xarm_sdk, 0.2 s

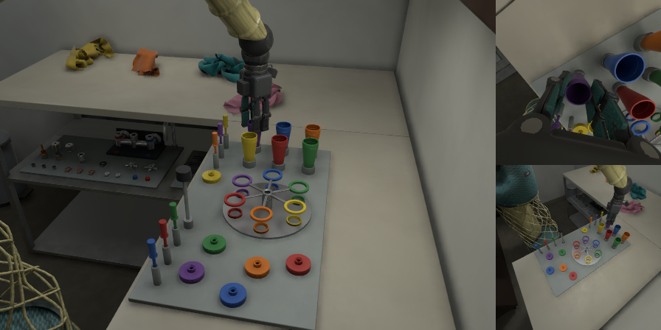R 860 -64 101, 0 0 -100, 14 -99 0, 39. Camera 392 -1030 627, 36 77 -53, 91 -42 0
arm.set_servo_cartesian([859.8, -64.4, 101.0, -179.9, 0.1, 8.0])
arm.set_gripper_position(296)

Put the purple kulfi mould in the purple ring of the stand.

arm.set_servo_cartesian([860.1, -64.8, 130.5, -179.8, 0.1, 8.0])
arm.set_gripper_position(7)
